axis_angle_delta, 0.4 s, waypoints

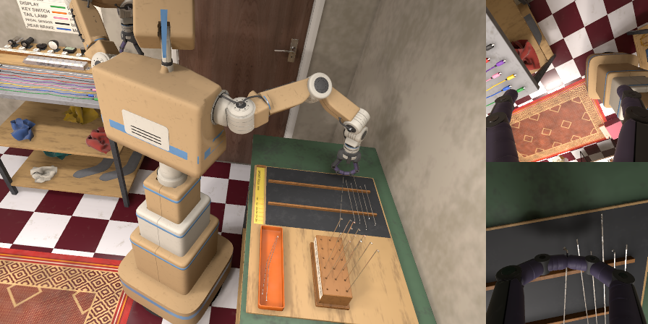R 352 -643 54, 5 -8 -100, 21 -97 9, 0, tips 0 -6 130, 0 6 130. L 348 468 244, 0 0 -100, -1 -100 0, 126, tips 0 75 146, 0 -74 147. Base. Camera -798 -649 1030, 68 28 -68, 46 -88 9

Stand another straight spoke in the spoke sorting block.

right position: -6.3 -2.9 3.9; rotation: 0.01 -0.20 -0.98 28.5; thumb: 0.0 0.5 -0.3; index: 0.0 -0.9 -0.5
left position: 0.0 0.1 0.0; rotation: -0.32 -0.94 0.07 0.1
base: 0.0 0.0 0.0
